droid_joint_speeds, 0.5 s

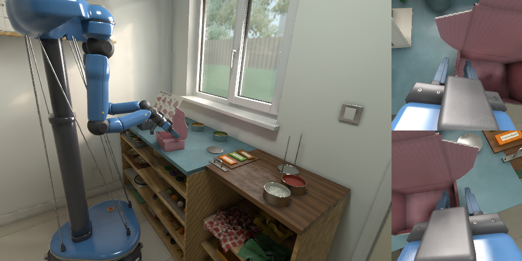R joints -20 -13 112 -24 -60 28, 491 -148 929, 70 -12 -71, -8 -99 8, 39. L joints -29 -7 107 -24 -60 27, 509 64 929, 71 0 -71, -9 -99 -9, 39. Torso joints 772. Base. Camera -41 -1307 1416, 48 81 -33, 87 -49 5

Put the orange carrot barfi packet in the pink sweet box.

[-0.05, -0.11, 0.09, -0.04, 0.00, 0.06, 0.58, -0.05, -0.07, 0.13, -0.02, -0.08, 0.02, 0.58, 0.000, 0.000, 0.000, 0.000]
